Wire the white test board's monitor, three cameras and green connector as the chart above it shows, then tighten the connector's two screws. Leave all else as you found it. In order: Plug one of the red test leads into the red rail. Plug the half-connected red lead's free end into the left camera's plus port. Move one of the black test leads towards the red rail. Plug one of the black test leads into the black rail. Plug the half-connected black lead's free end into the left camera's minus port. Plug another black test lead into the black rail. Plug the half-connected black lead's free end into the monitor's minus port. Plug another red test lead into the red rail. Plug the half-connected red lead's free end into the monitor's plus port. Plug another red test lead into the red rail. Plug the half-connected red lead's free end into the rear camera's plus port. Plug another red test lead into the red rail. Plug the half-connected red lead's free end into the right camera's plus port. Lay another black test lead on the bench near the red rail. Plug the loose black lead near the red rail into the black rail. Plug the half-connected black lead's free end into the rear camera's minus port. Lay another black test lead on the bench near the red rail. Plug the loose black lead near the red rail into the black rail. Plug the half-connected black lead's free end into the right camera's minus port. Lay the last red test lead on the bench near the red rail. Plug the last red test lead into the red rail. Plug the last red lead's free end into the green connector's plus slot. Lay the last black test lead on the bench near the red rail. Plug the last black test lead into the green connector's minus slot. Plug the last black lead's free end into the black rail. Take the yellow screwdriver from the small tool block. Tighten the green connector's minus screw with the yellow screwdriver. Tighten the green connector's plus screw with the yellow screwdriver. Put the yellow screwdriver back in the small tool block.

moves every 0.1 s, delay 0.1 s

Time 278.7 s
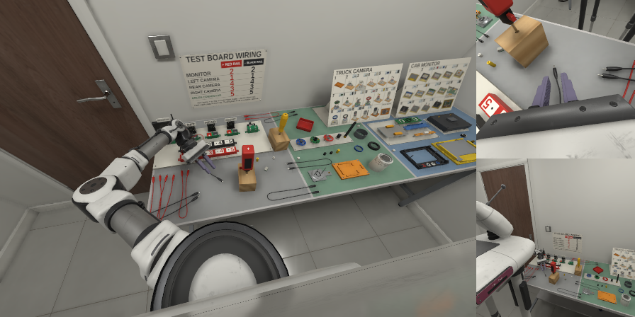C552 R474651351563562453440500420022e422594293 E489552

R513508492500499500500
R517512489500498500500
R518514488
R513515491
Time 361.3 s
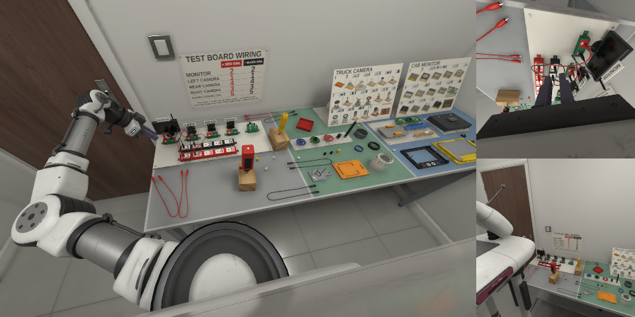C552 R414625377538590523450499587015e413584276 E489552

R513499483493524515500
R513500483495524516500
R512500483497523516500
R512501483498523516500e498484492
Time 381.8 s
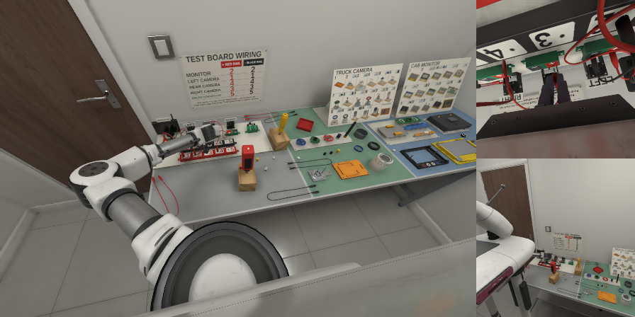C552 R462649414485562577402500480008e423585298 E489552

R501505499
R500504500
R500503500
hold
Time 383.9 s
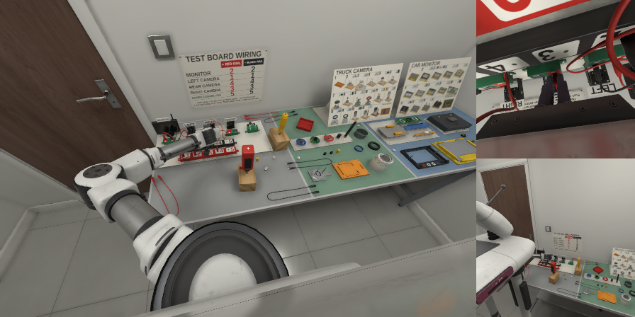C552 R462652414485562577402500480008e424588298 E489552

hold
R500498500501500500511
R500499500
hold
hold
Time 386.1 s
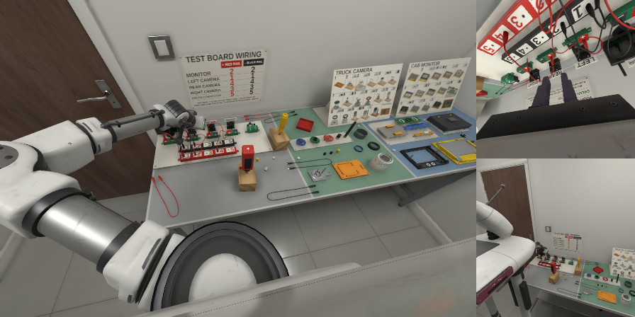C552 R456626394510580559402498518022e418552280 E489552

R484499478484524505500
R484498477485525507500
R484499477486525509500
R483500478487524510500e505493509
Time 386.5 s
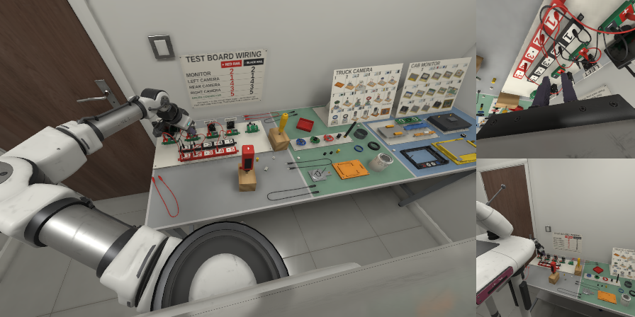C552 R450625384520592534415500552022e416558278 E489552

R483500478488524512500
R483500477489524513500
R483501477490523514500
R482502478491523515500
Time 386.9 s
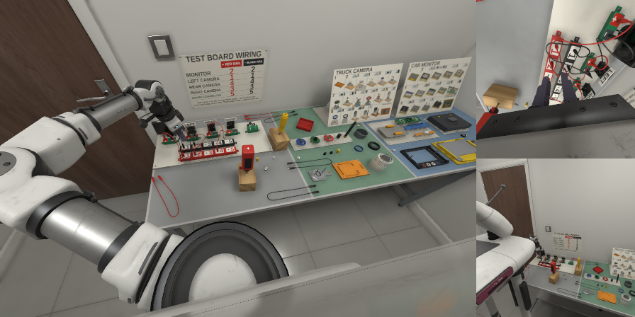C552 R443625374512599510439499580022e417554281 E489552

R483503478492524515500e505484500
R484503477493524515500e500493495
R483503477495523516500e496500489
R483504478497523516500e495499485
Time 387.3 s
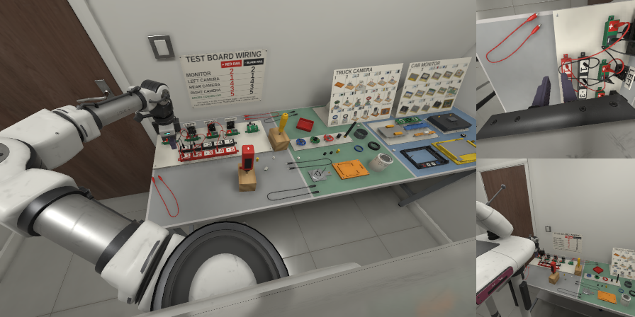C552 R435626364491600498472500596022e418550280 E489552

R483504478498524516500e493502480
R484503479500524516500e494499478
R485504479502524516500e494497472
R485504478503524516500e491505465
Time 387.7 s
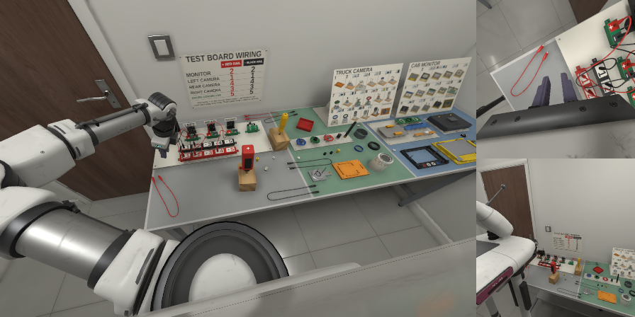C552 R428628355467594503508500600022e416550271 E489552

R484505479504523516500e492505462
R484506480506523515500
R488512484507524514500
R493520489508524514500
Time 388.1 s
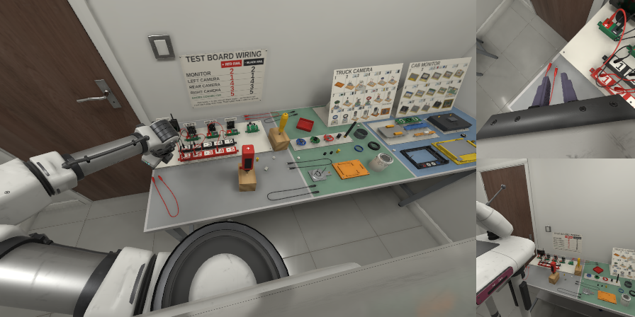C552 R421630345449583524543500590022e413551255 E489552

R497530494509521512500
R499538498508517509500
R501536500506511505500
R502528501503505502500
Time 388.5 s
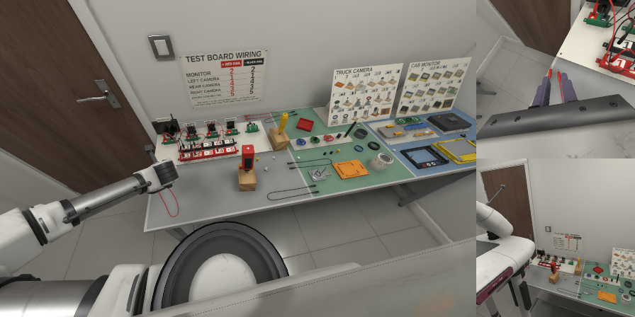C552 R418642342447569549569500573022e411560243 E489552

R501517500
hold
R499501500500500500500
hold
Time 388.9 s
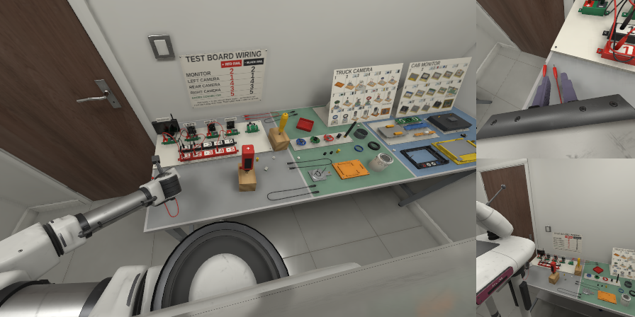C552 R419651342448567554572500570022e410568243 E489552

R499500500500500500497
R496503503
R491507508500500500495
R487512512
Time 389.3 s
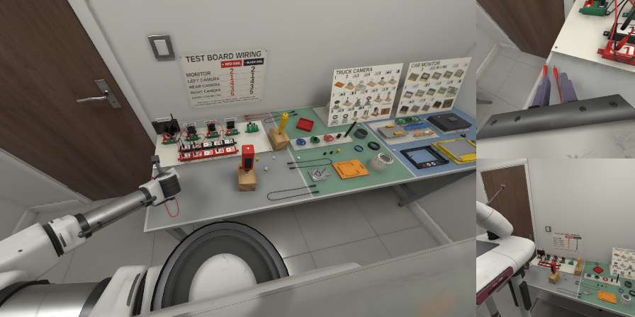C552 R418651343448567554572500570022e409568243 E489552

R485516514500499500500
R488517511
R494515506
R498511502
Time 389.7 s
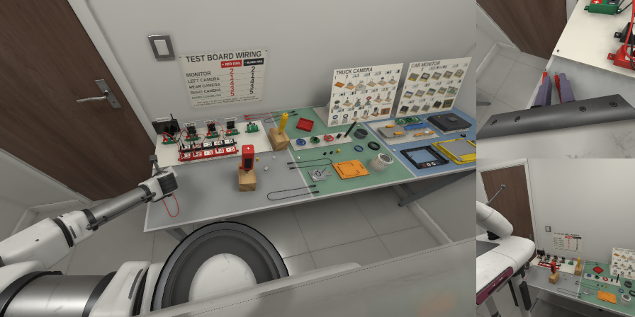C552 R412658348448567553571500570017e409574247 E489552

R499507500
R500504500
R500504500
R500503500
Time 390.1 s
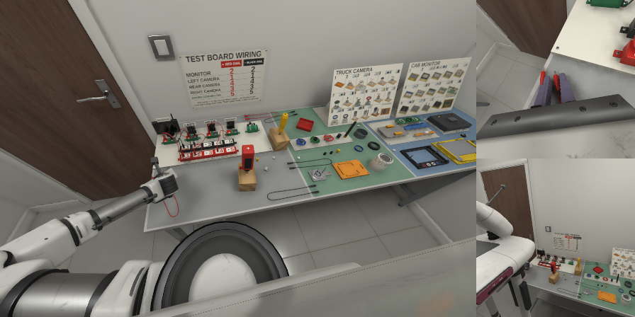C552 R411661349448567553571500570017e409576248 E489552

hold
hold
R500501500499500500483
R500500501
hold
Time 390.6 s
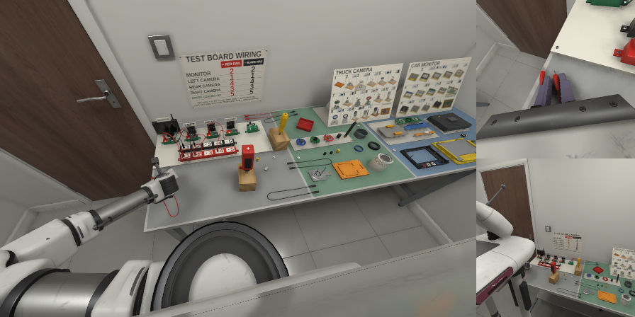C552 R411661349448567553571500570017e409576248 E489552

hold
hold
hold
hold
hold
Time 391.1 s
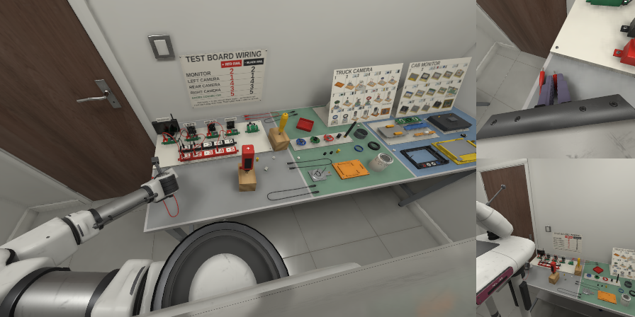C552 R411661349448567553571500570008e409576248 E489552

R500488500500499499500
R499474500499497498500
R498463499495490495500
R499459500492483491500
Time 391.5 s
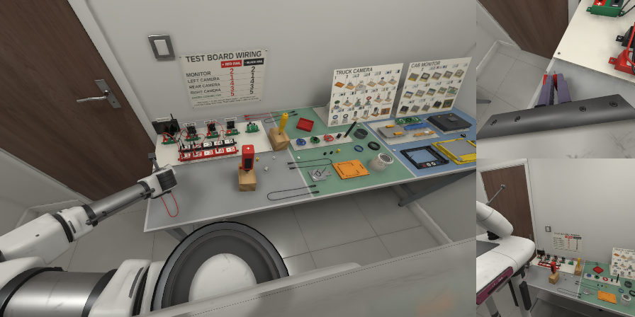C552 R411654349447569550568500573008e409571248 E489552

R504462503490479487500
R509469506490477485500
R515477509492477484500
R521483512493477483500
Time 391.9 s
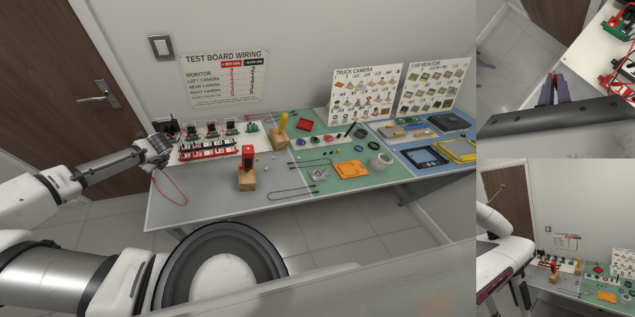C552 R415638351453586520538499592008e412556260 E489552

R524488514494477482500
R525490515496476482500
R525490515498476483500e504507524
R525491515499477482500e503508518
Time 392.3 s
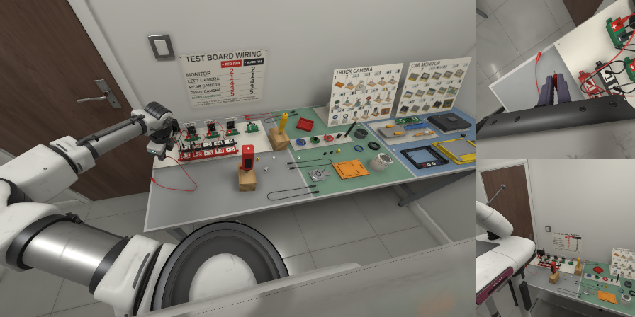C552 R425633356472596503508499600008e413559270 E489552

R525492515501477482500e501513512
R525494515503477482500e500514508
R525496516505477483500
R526497516506477483500
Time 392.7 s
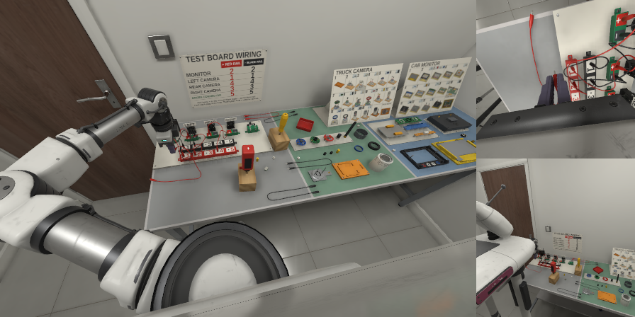C552 R436630363498600500473500596008e414563276 E489552

R526499516507477484500
R526500516509477484500e496516491
R527502516511477485500
R526502516512477486500
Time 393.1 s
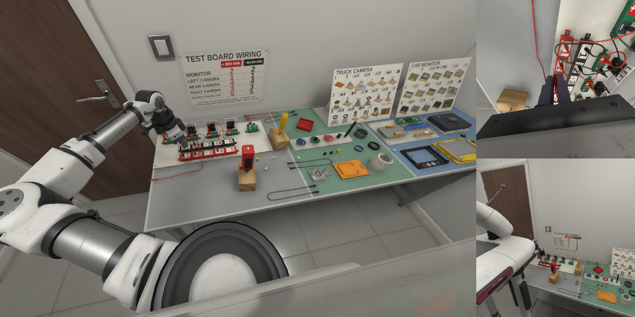C552 R447629370520597515441500581008e413571275 E489552

R526503517513477487500
R526504516514477488500
R524508514515477489500e497520483
R520513512516478491500e498522483
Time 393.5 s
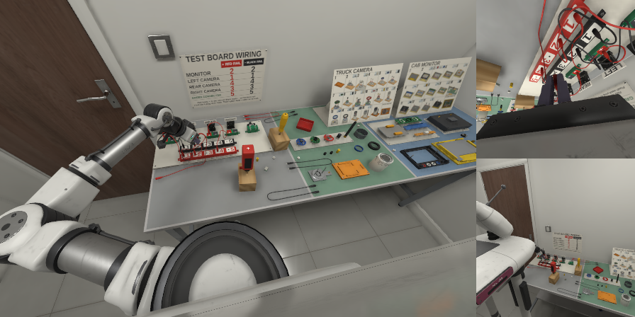C552 R459631377527587542416500555008e411580269 E489552

R512523507514482493500e500528484
R505533502510487495500e502533485
R501532500505493498500
R500524500
